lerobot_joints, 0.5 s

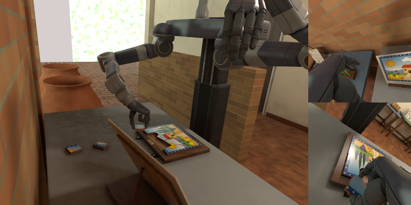R joints 25 72 -99 88 109 -83 -96, 324 -38 60, 0 0 -100, -92 39 0, 26, tips 15 18 124, 14 73 126, 6 44 63, -10 42 57, -22 41 52. L joints 81 103 -43 99 81 -109 44, 402 411 443, 0 0 -100, -87 -50 0, 96, tips 15 12 123, 21 -106 124, 4 -106 125, -13 -107 122, -28 -104 102. Torso joints 583. Base. Camera 829 689 475, -59 -74 -32, -79 61 6
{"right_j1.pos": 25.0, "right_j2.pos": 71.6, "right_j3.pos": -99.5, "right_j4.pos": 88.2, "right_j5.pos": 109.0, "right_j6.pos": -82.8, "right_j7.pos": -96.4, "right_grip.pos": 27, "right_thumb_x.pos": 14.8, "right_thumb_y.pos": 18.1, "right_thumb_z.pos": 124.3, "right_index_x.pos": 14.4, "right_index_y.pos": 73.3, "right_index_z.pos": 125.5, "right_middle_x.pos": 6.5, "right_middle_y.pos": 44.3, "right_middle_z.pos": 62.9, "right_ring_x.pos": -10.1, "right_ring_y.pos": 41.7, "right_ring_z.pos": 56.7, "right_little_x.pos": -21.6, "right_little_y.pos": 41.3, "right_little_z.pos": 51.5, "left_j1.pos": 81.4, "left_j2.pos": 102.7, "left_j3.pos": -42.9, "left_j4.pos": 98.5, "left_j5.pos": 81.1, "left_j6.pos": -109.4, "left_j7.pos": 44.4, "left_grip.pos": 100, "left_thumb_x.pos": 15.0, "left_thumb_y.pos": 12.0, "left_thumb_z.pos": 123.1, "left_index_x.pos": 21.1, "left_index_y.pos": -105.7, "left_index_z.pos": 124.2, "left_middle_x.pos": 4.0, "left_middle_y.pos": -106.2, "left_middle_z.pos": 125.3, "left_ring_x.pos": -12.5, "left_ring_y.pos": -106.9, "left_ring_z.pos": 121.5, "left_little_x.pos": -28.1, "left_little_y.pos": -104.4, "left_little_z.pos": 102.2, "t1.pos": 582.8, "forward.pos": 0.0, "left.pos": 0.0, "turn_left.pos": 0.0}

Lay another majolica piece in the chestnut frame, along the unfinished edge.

{"right_j1.pos": 9.9, "right_j2.pos": 71.2, "right_j3.pos": -98.5, "right_j4.pos": 82.2, "right_j5.pos": 108.4, "right_j6.pos": -87.5, "right_j7.pos": -104.5, "right_grip.pos": 12, "right_thumb_x.pos": 15.9, "right_thumb_y.pos": 34.3, "right_thumb_z.pos": 121.5, "right_index_x.pos": 16.3, "right_index_y.pos": 58.2, "right_index_z.pos": 122.5, "right_middle_x.pos": 6.5, "right_middle_y.pos": 44.5, "right_middle_z.pos": 62.7, "right_ring_x.pos": -10.1, "right_ring_y.pos": 42.7, "right_ring_z.pos": 55.7, "right_little_x.pos": -21.2, "right_little_y.pos": 41.3, "right_little_z.pos": 51.4, "left_j1.pos": 81.2, "left_j2.pos": 102.9, "left_j3.pos": -42.8, "left_j4.pos": 98.4, "left_j5.pos": 81.3, "left_j6.pos": -109.5, "left_j7.pos": 44.5, "left_grip.pos": 100, "left_thumb_x.pos": 15.0, "left_thumb_y.pos": 12.0, "left_thumb_z.pos": 123.1, "left_index_x.pos": 21.1, "left_index_y.pos": -105.7, "left_index_z.pos": 124.2, "left_middle_x.pos": 4.0, "left_middle_y.pos": -106.2, "left_middle_z.pos": 125.3, "left_ring_x.pos": -12.5, "left_ring_y.pos": -106.9, "left_ring_z.pos": 121.6, "left_little_x.pos": -28.1, "left_little_y.pos": -104.4, "left_little_z.pos": 102.2, "t1.pos": 581.3, "forward.pos": -0.1, "left.pos": 0.2, "turn_left.pos": 0.0}
